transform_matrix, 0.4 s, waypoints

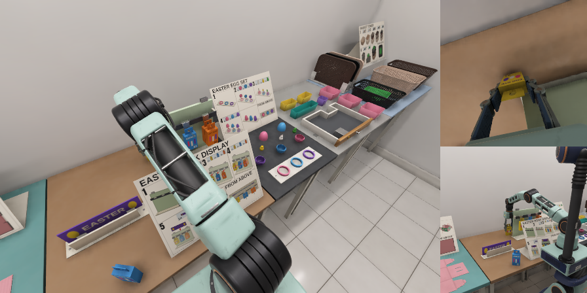R 703 30 68, 3 0 -100, -3 -100 0, 54. Base. Camera -12 89 694, 60 -40 -70, -55 -83 0
matrix: 0.999 -0.027 0.025 0.703 -0.027 -1.000 -0.001 0.030 0.025 0.001 -1.000 0.068; gripper: 0.054
base: 0.000 0.000 0.000

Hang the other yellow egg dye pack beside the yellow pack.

matrix: 0.999 -0.027 0.026 0.682 -0.027 -1.000 -0.002 0.093 0.026 0.001 -1.000 0.100; gripper: 0.049
